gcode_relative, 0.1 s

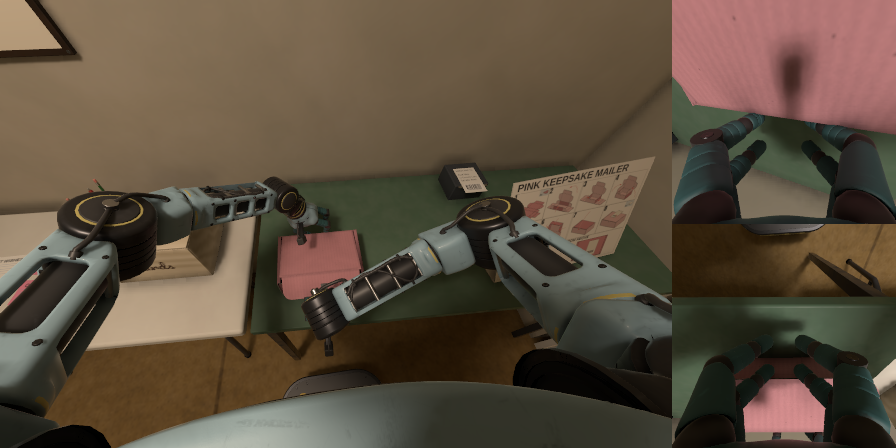R 322 -13 54, 34 -2 -94, 4 100 0, 22, tips 19 -19 131, 19 19 131, -19 19 131, -19 -19 131. L 562 -10 68, 19 -35 -92, 11 94 -33, 40, tips 18 28 131, 19 -28 131, -19 -28 131, -19 28 131. Base. Head -8 55. Camera 126 -10 703, 57 -8 -82, -14 -99 0

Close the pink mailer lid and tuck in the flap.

T1 G91 G1 X10.0 Y-0.4 Z6.7 A0.2 B1.1 C0.1 S21.5
T2 G91 G1 X0.0 Y0.0 Z0.0 A0.0 B0.0 C0.0 S40.4
